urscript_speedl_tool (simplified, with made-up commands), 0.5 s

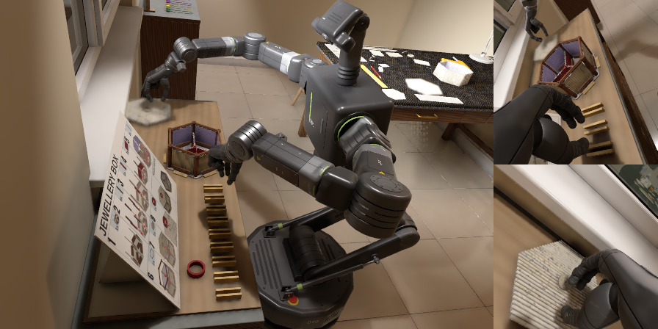R -256 699 1270, 0 100 -1, -98 0 -19, 31, tips 15 24 125, 23 70 125, 6 70 125, -10 40 66, -21 39 59. L 37 637 766, 0 100 0, 42 0 -91, 20, tips 15 -29 125, 24 -64 125, 7 -64 125, -10 -40 66, -21 -39 59. Base. Camera 775, 9 61 79, 99 -14 0

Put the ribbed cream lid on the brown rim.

right: speedl(in_tool([-0.003, 0.002, 0.004, 0.00, -0.01, 0.02]), a=5)
right: rq_move(171)
right: set_thumb([0.000, -0.003, 0.000])
right: set_index([0.000, 0.005, 0.001])
right: set_middle([0.000, -0.003, -0.001])
right: set_ring([0.000, 0.000, 0.000])
right: set_little([0.000, 0.000, 0.000])
left: speedl(in_tool([0.000, 0.000, 0.000, 0.00, 0.00, 0.00]), a=5)
left: rq_move(202)
left: set_thumb([0.000, 0.000, 0.000])
left: set_index([0.000, 0.000, 0.000])
left: set_middle([0.000, 0.000, 0.000])
left: set_ring([0.000, 0.000, 0.000])
left: set_little([0.000, 0.000, 0.000])
set_base([0.000, 0.000, 0.000])
